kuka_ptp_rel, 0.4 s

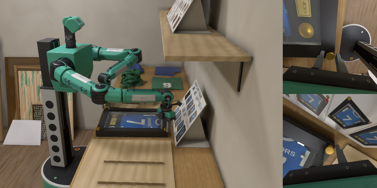R joints 80 32 -80 49 81 -88 -33, 779 -359 55, 0 0 -100, 76 -65 0, 34. L joints 92 -3 -103 112 87 -77 27, 334 -126 56, -1 0 -100, -100 -2 1, 33. Torso joints 602. Base. Camera 926 -1792 831, -19 91 -36, 98 20 -1

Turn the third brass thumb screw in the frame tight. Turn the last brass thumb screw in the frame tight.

R: PTP_REL {A1 -0.08, A2 0.00, A3 0.02, A4 -0.01, A5 -0.01, A6 0.21, A7 -47.36}
L: PTP_REL {A1 -1.16, A2 0.07, A3 0.71, A4 -0.13, A5 -0.70, A6 -1.45, A7 45.85}
